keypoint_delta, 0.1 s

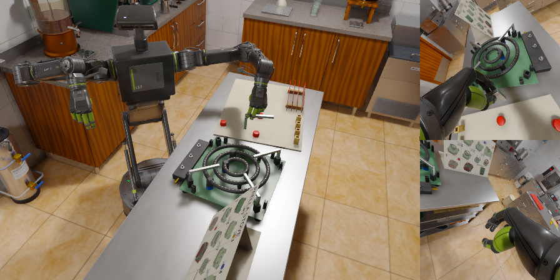R -443 781 989, 0 100 0, 32 0 -95, 24, tips 15 28 125, 23 66 125, 6 66 125, -10 40 66, -22 39 59. L 208 869 1189, -14 99 9, 8 -8 99, 6, tips 15 -36 124, 24 -57 125, 6 -57 125, -10 -43 56, -22 -42 50. Base. Camera 1948, 2 65 76, 100 -3 0

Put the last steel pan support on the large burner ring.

R500500500498500505501500496t499500500i500500500m500500500r500500500l500500500 L461499485518501502507500518t504478491i498511496m500511494r500500500l500500500 B500500500
